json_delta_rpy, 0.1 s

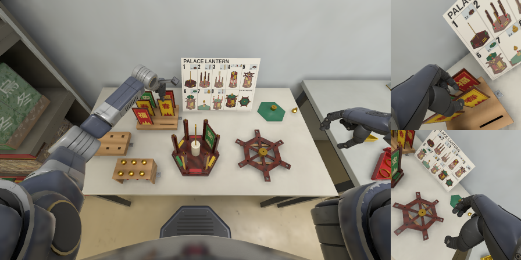R 348 -431 333, 0 1 -100, 97 26 1, 52, tips 15 13 124, 24 80 125, 7 80 125, -10 41 66, -21 39 59. L 665 161 183, -1 0 -100, -100 2 1, 11, tips 15 -28 124, 15 -66 125, 6 -44 74, -10 -40 66, -21 -39 60. Base. Head 0 57. Camera 103 -1 748, 54 0 -84, 0 -100 0

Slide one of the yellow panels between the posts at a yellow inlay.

{"left": {"position": {"x": -0.3, "y": -0.3, "z": -7.6}, "grip": 0.11}}
